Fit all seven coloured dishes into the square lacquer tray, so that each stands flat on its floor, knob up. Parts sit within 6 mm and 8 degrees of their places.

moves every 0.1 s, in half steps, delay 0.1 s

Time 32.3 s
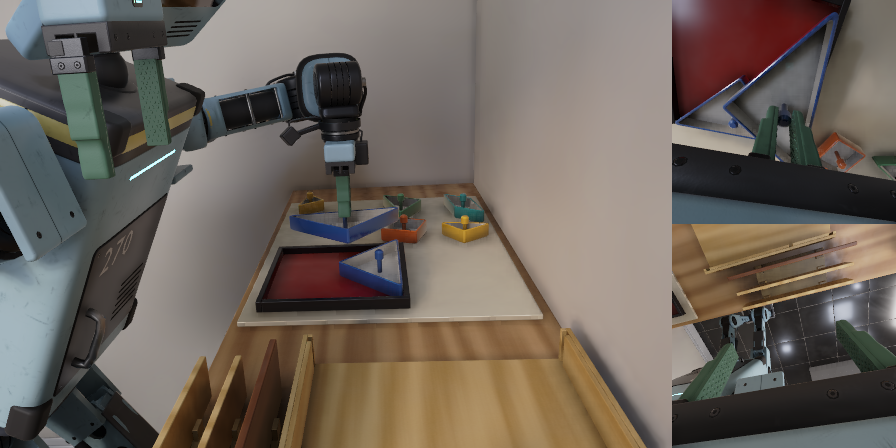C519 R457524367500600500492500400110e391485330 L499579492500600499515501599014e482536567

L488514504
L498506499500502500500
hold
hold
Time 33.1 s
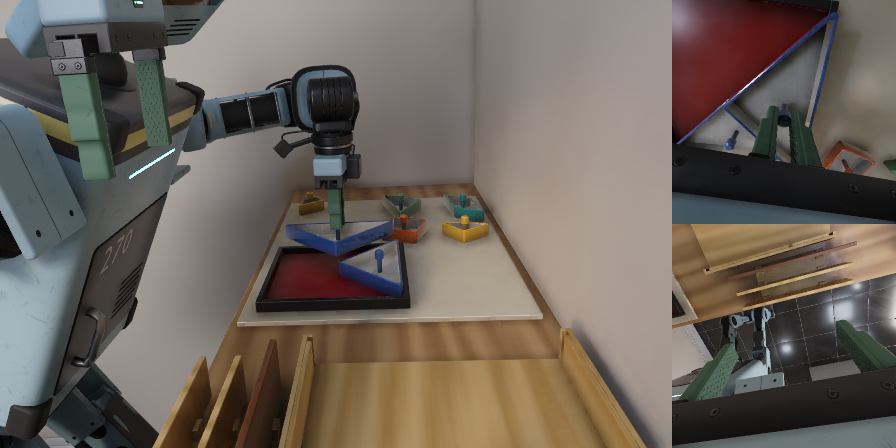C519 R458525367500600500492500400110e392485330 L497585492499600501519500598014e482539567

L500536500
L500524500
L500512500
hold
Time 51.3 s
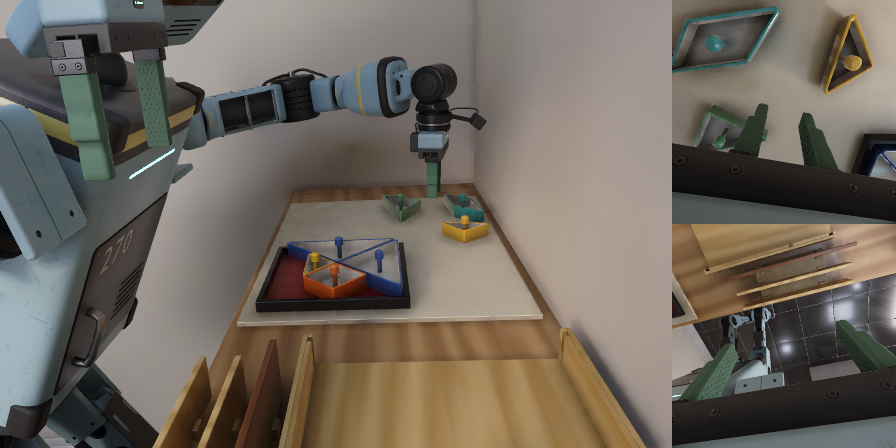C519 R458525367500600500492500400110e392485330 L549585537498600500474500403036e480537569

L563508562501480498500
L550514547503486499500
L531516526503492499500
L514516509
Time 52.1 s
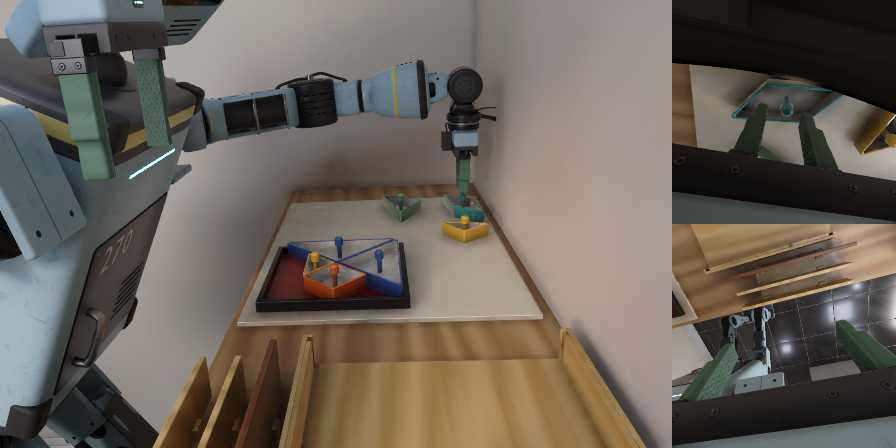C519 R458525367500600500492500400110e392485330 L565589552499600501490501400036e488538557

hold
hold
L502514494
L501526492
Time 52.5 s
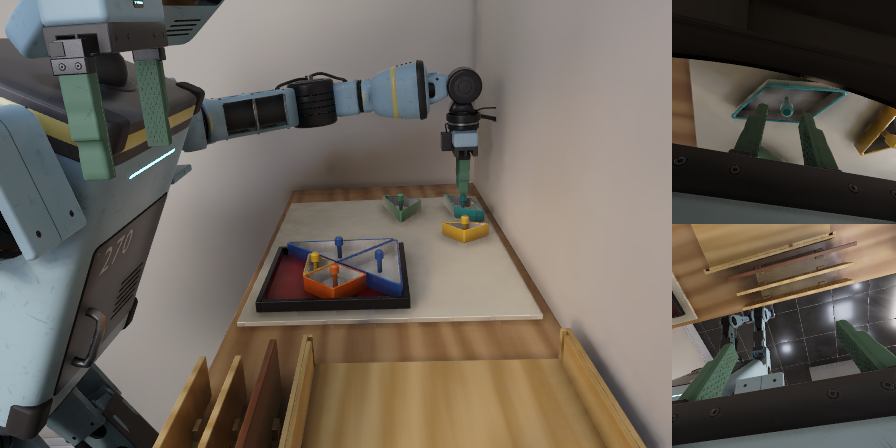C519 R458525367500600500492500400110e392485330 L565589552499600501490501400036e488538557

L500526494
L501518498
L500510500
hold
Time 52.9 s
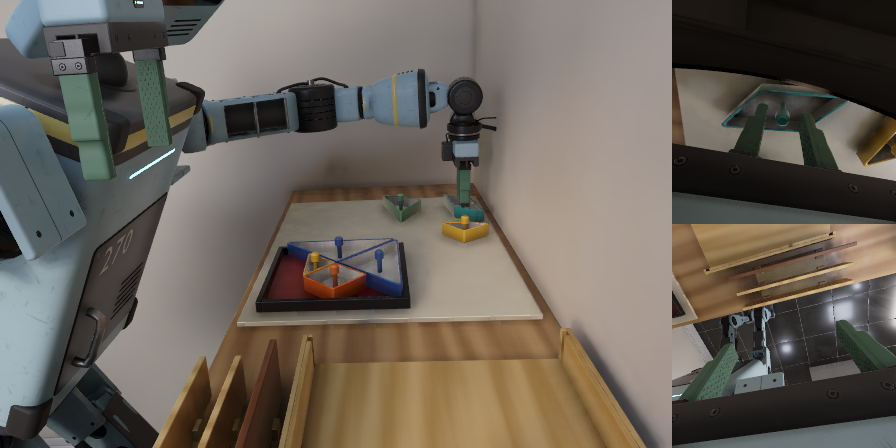C519 R458525367500600500492500400110e392485330 L565594551499600501490501400036e488541557

hold
L500500500500500500472
hold
hold
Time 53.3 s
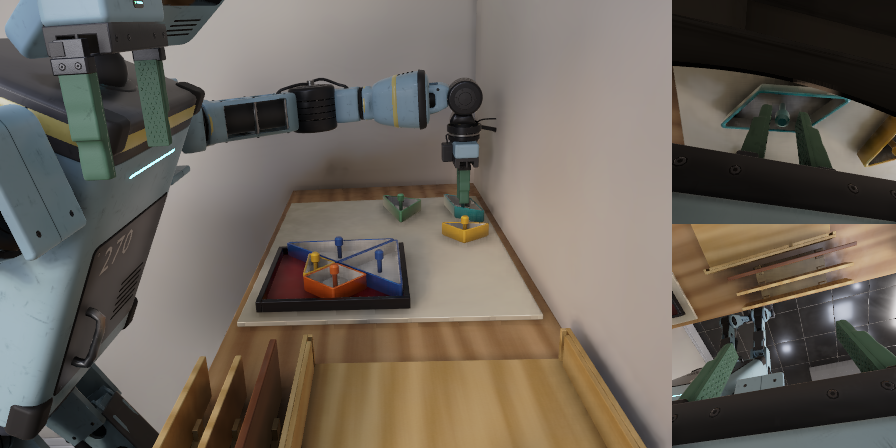C519 R458525367500600500492500400110e392485330 L565594551499600501490501400021e488541557

hold
hold
hold
L500484500
L495464496
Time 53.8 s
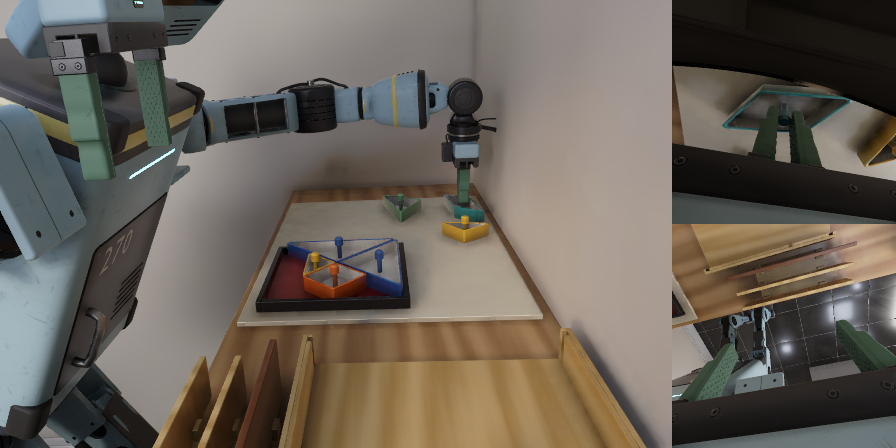C519 R458525367500600500492500400110e392485330 L565594551499600501490501400014e488541557

L477444481e480470527
L457436466501502498500
L436444451500504500500
L423460440
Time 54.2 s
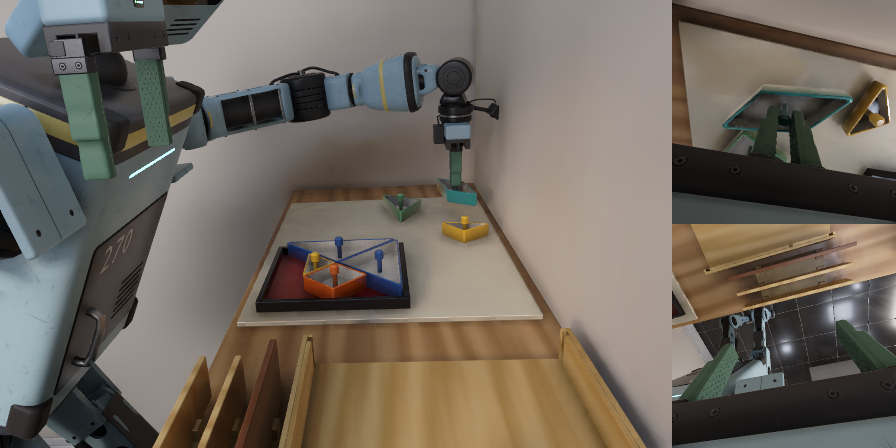C519 R458525367500600500492500400110e392485330 L559582546501600501489501401014e484536563

L415476433499504502500
L405490425e463498540
L401498420499504502500e471496530
L399500417499504502500
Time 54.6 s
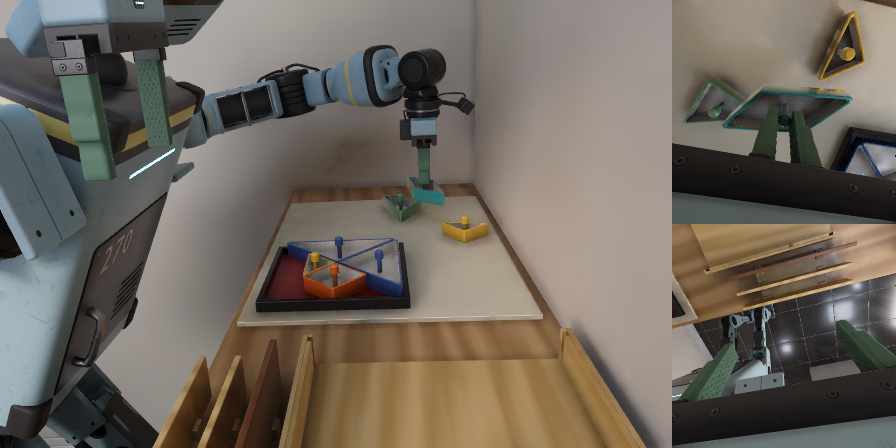C519 R458525367500600500492500400110e392485330 L539578531500600502487502401014e476534573

L399500419497504501500
L399502419497504501500
L399500419499504502500
L399500419499506502500e510488489
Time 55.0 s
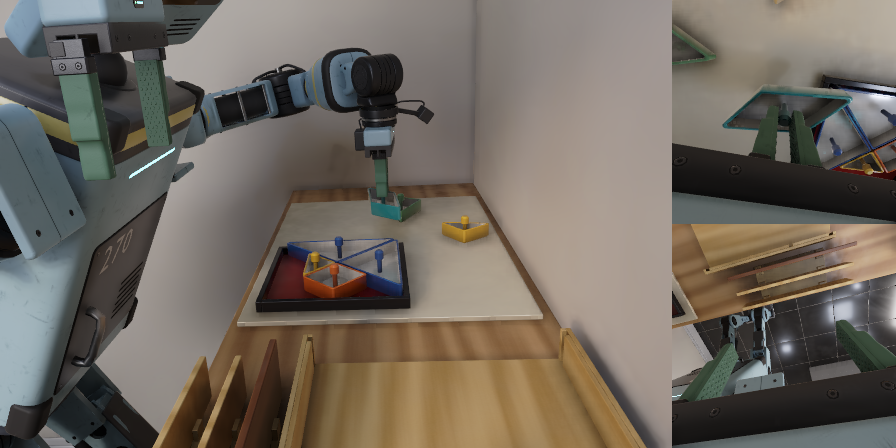C519 R458525367500600500492500400110e392485330 L517578513501600501483501401014e473535577

L399500417
L399500417499504502500
L399500417499504502500
L401500420499504502500
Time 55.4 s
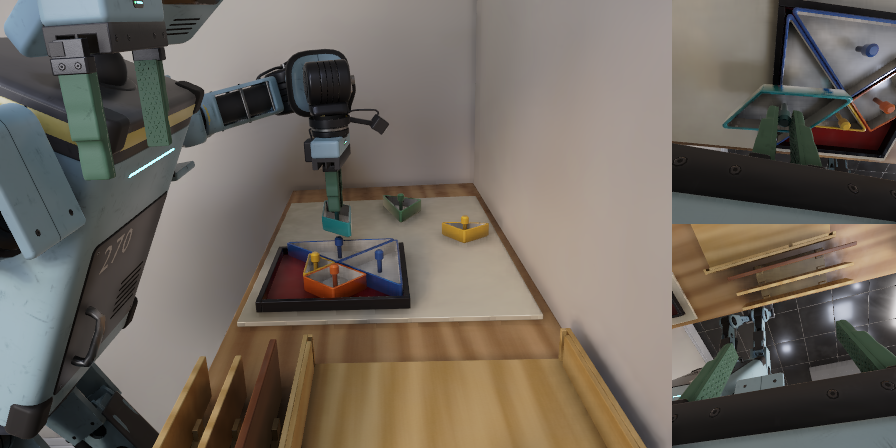C519 R458525367500600500492500400110e392485330 L494578496500600501480501402014e477532572

L415504433499504502500
L437510449
L462512468497502501500e519494469
L484512486
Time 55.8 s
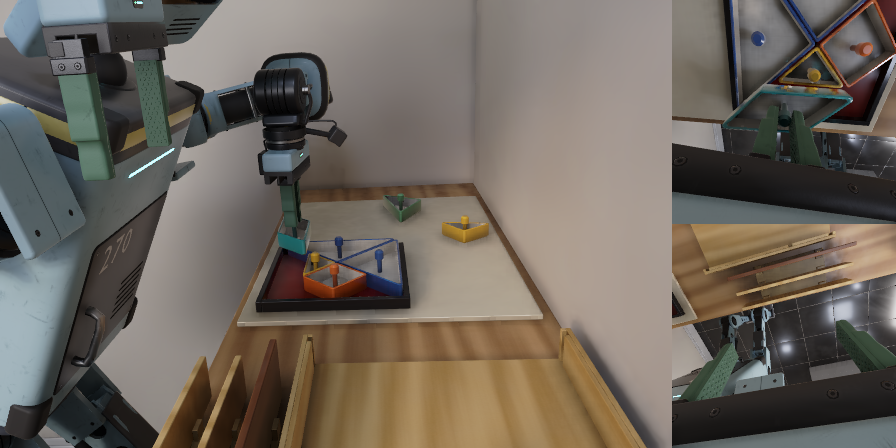C519 R458525367500600500492500400110e392485330 L478580483500600501478501402014e485530561

L495508496
hold
hold
L501502498
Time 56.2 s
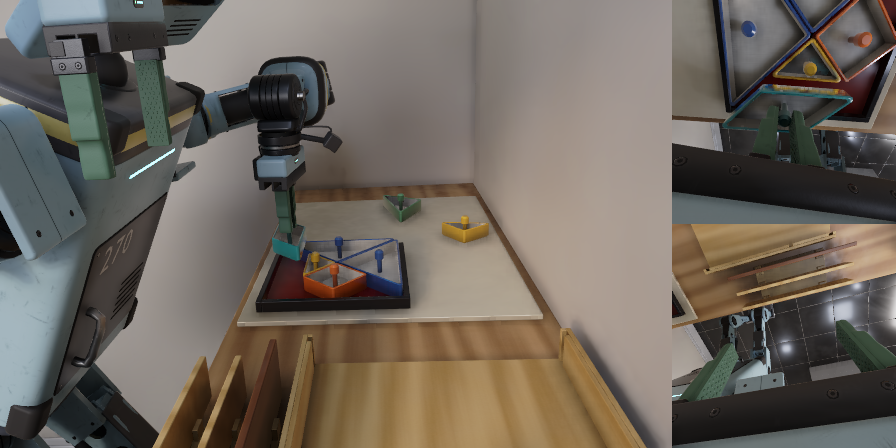C519 R458525367500600500492500400110e392485330 L476581483500600501477501403014e486530559

L500514500502500501500
L500530500501500503500
L500540500
L502544501
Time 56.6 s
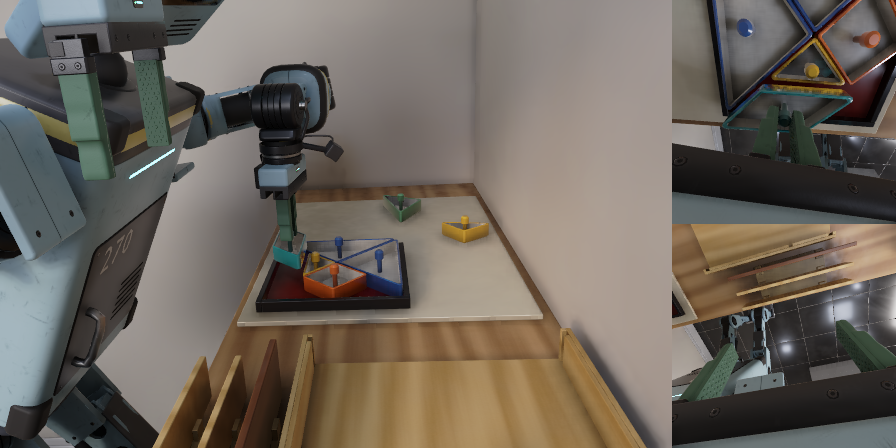C519 R458525367500600500492500400110e392485330 L477587483498600501477501403014e487534559

L500538500
L500526500
L500512500
hold
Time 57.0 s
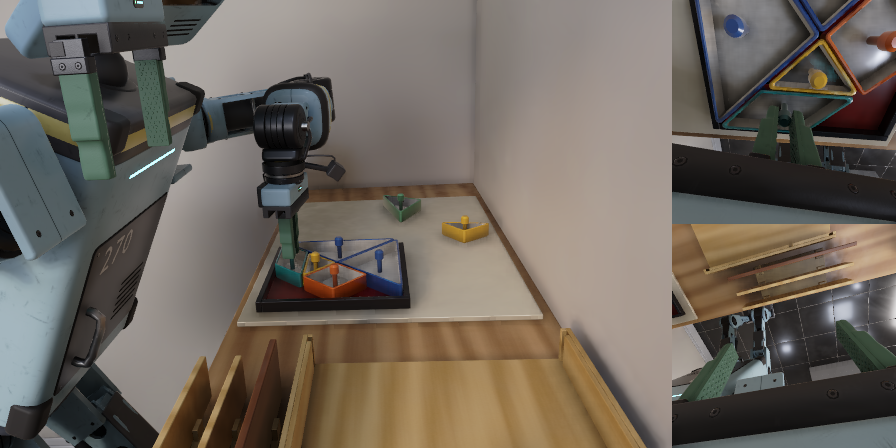C519 R457525367500600500492500400110e392485330 L477593483499600501477501403014e487538559

hold
L500500500
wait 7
L500500500500500500522
hold
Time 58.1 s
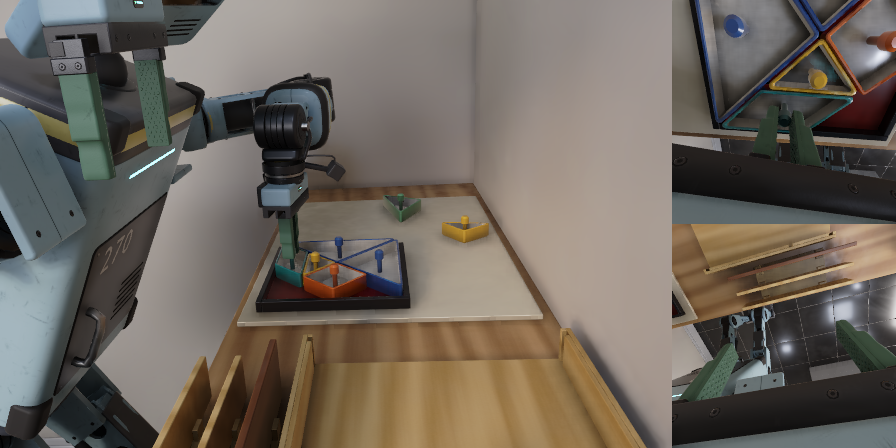C519 R458525367500600500492500400110e392485330 L477593483499600501477501403017e487538559

hold
hold
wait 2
L500486500
L504474506
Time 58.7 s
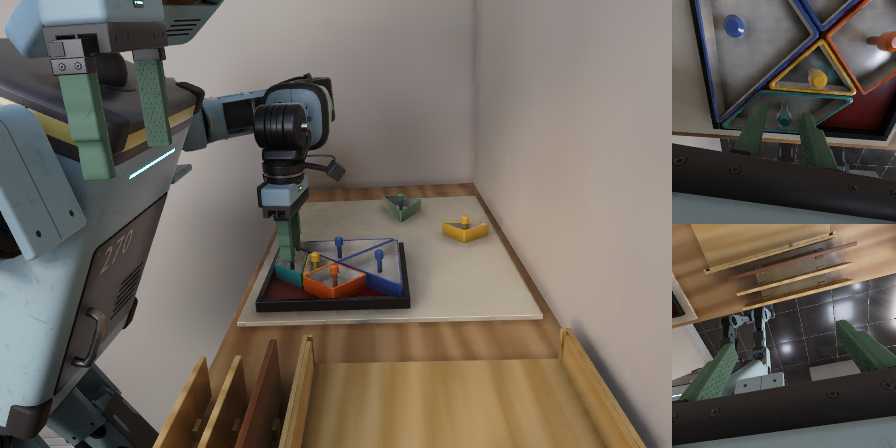C519 R458525367500600500492500400110e392485330 L477593483499600501477501403036e487538559

L516466522500496500500
L529466544500492500500
L548478569500486500500
L563494589500482500500
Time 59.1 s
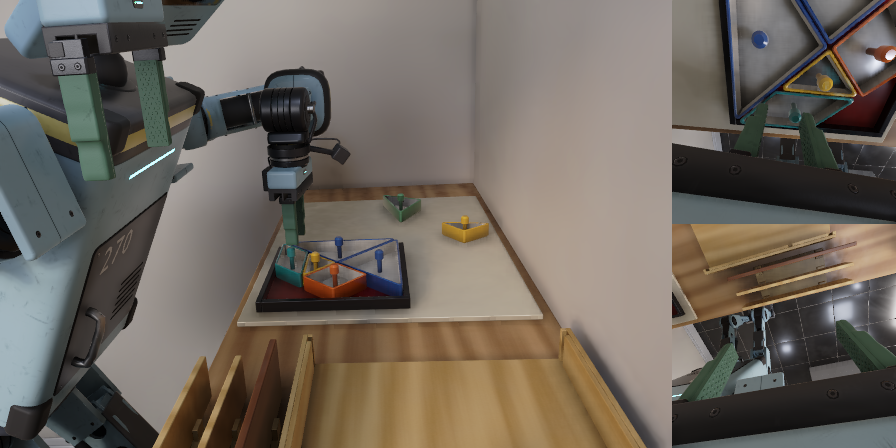C519 R458525367500600500492500400110e392485330 L482585489499600501482501402036e480535569

L569500600500480500500
L573500603503480499500
L573500603503480499500e441500548
L573500601501480498500
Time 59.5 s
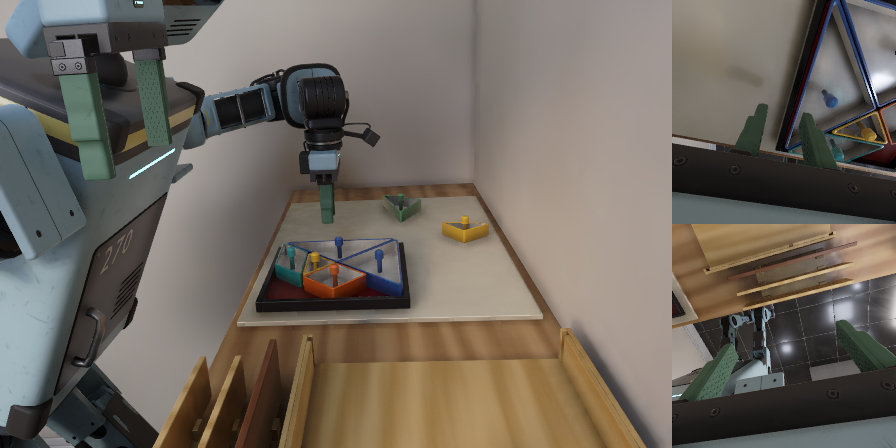C519 R458525367500600500492500400110e392485330 L497585511498600501497501400036e466537583

L573500601501480498500
L573502603503480499500
L573500603503480499500
L573500601501480498500
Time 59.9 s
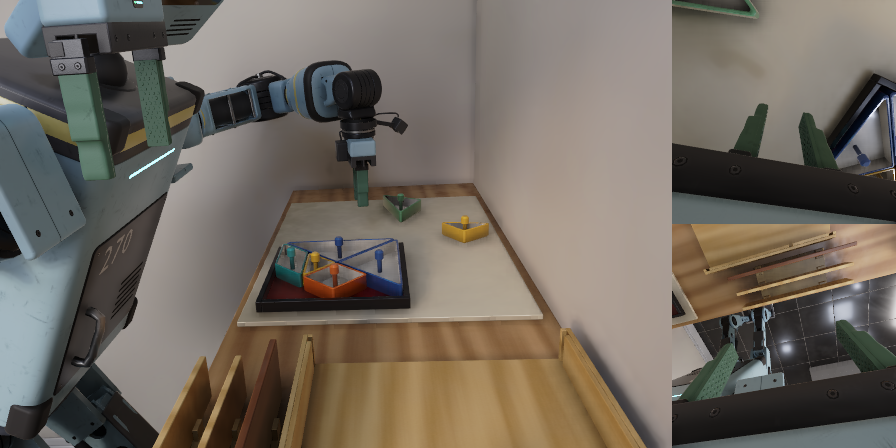C519 R458525367500600500492500400110e392485330 L512585531499600501510501401036e460538587

L572500599501480498500
L568502593503480499500e508494494
L555508574503484499500
L540514550501490498500
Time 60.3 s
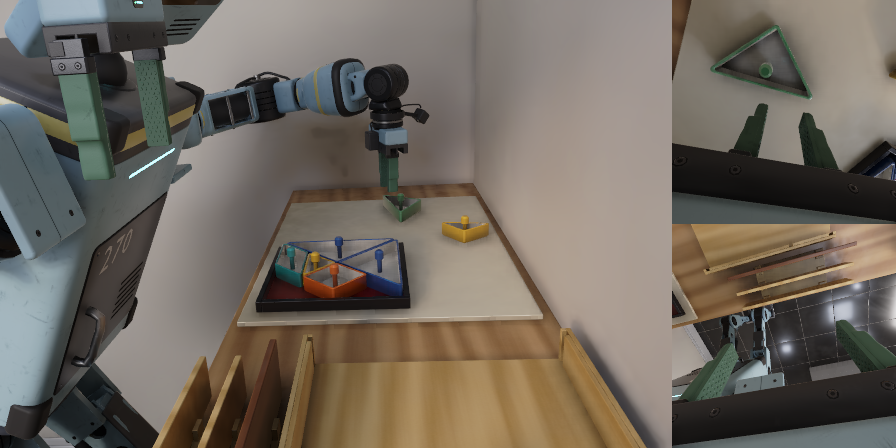C519 R458524367500600500492500400110e392485330 L529585555499600501527501404036e460538587

L521518524
L508514507
hold
hold
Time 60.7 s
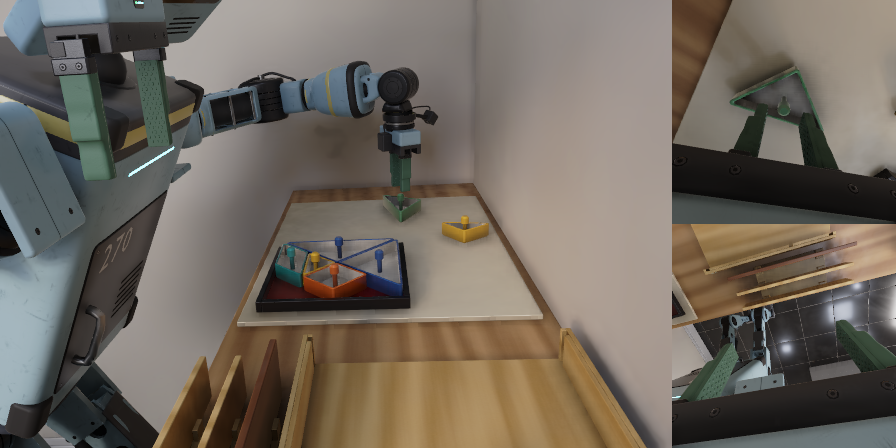C519 R458525367500600500492500400110e392485330 L533589559499600501530501405036e461539586

hold
L500516500
L500530500
L498528499
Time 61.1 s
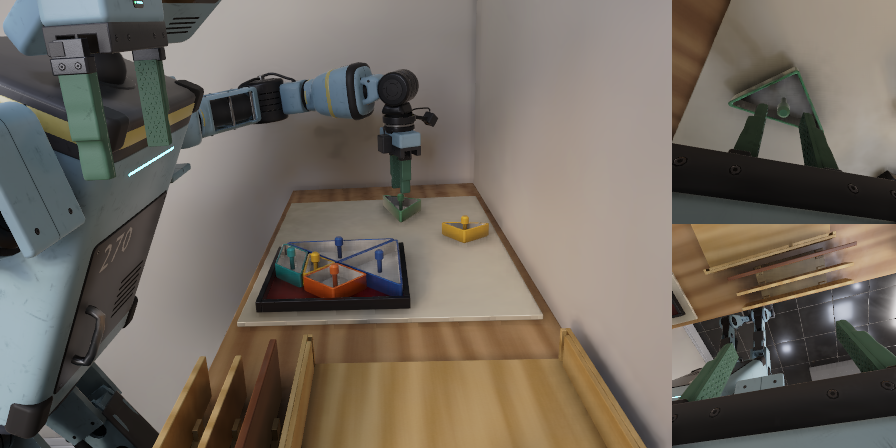C519 R458525367500600500492500400110e392485330 L533590559499600501530501405036e461539586

L500520500
L500512500
hold
hold
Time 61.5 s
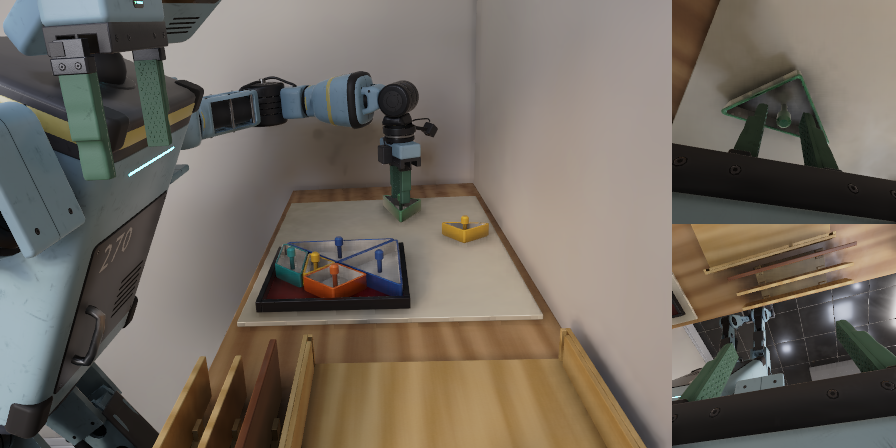C519 R458525367500600500492500400110e392485330 L533595559499600501530501405036e460541587

hold
L500500500500500500472
hold
hold
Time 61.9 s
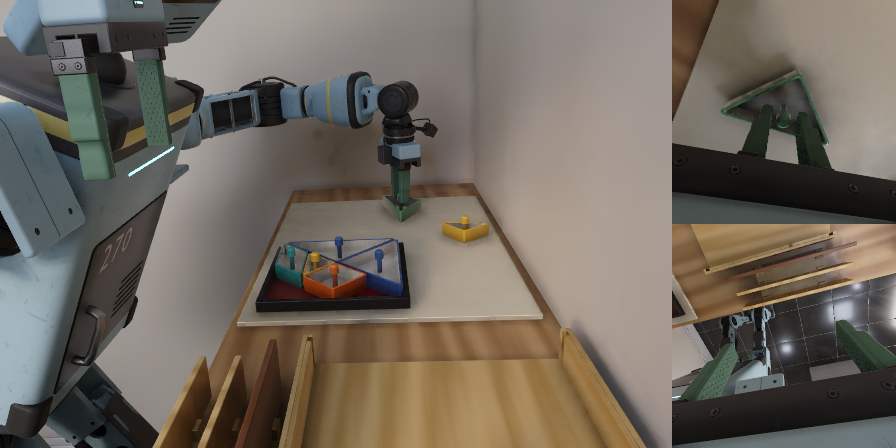C519 R458525367500600500492500400110e392485330 L533595559499600501530501405019e460541587

hold
hold
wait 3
L499482497
L498464493500504500500
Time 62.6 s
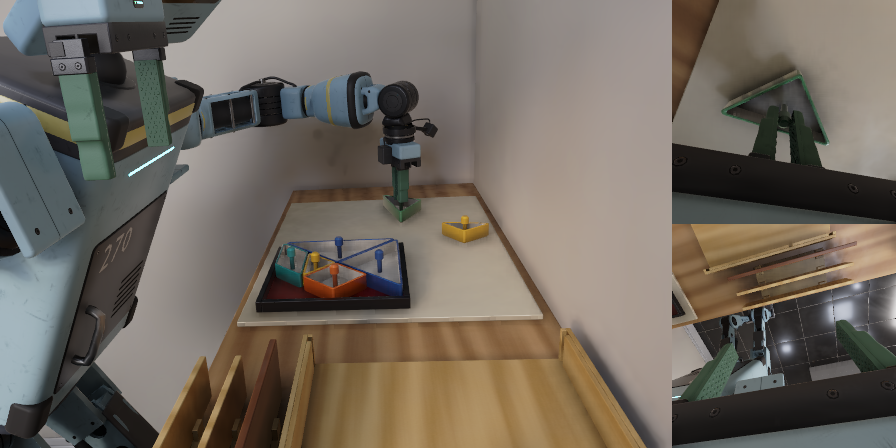C519 R458525367500600500492500400110e392485330 L533594559499600501530501404014e460541587

L489444477500516500500
L476436454500532500500
L461444428500552500500
L451460409500568500500e503484499
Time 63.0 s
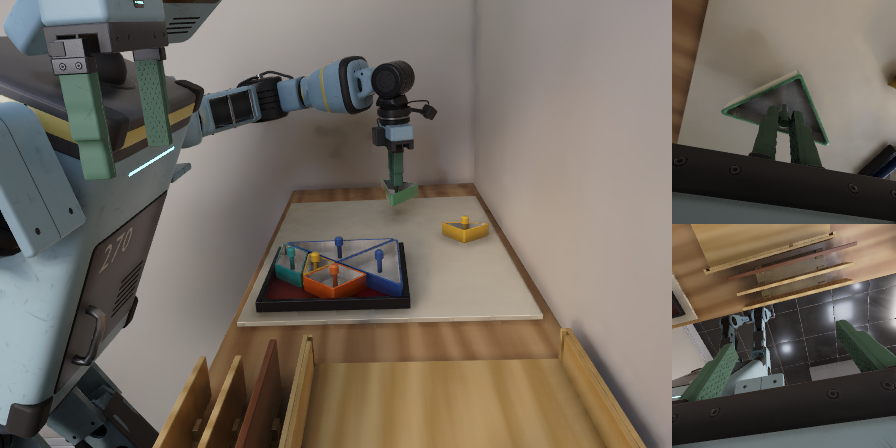C519 R458525367500600500492500400110e392485330 L528581549500600501506501400014e460538587

L448478400500574500500e508486494
L444492396499576502500e517490489
L445498395499578502500
L445502395499578502500
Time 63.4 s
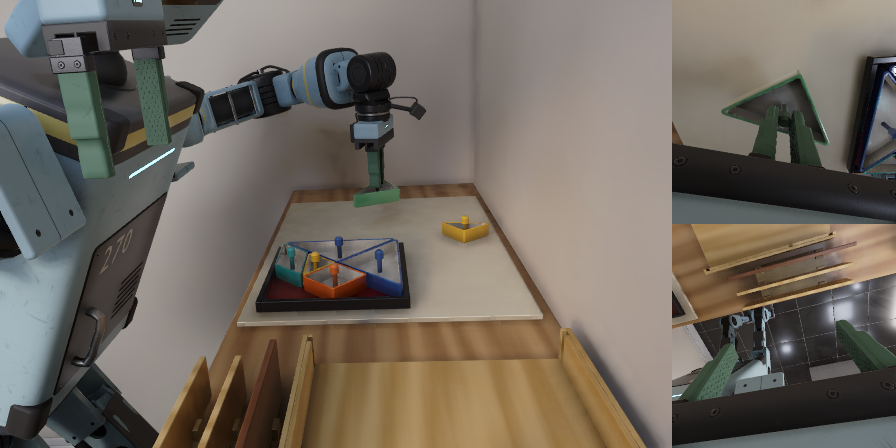C519 R457524367500600500492500400110e392485330 L517578530501600501457502410014e462535585

L445500395499576502500
L445500395500576500500
L444500396500576500500
L444500396499576502500e554488447
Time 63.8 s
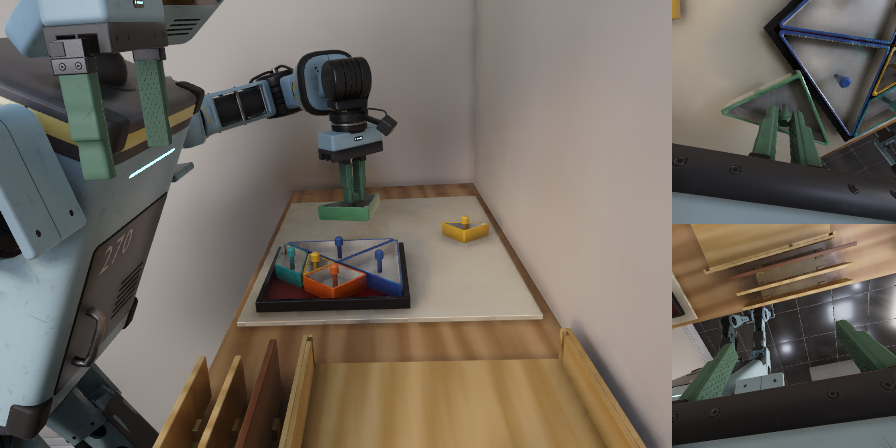C519 R458525367500600500492500400110e392485330 L504578507501600501414502449014e471535579

L446502397499576502500e558488435
L447500395499576502500e561494426
L445500395499576502500e561494415
L446498397500576500500e556490405
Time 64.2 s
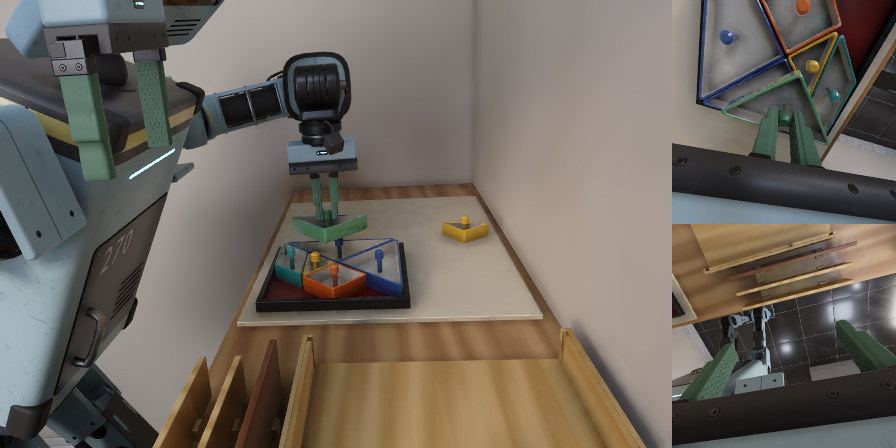C519 R458525367500600500492500400110e392485330 L492579485500600501400500506014e484533564

L446500399500574500500e551496401
L448500404498570499500e541498398
L459506423497556501500e528502417
L472510446499538502500
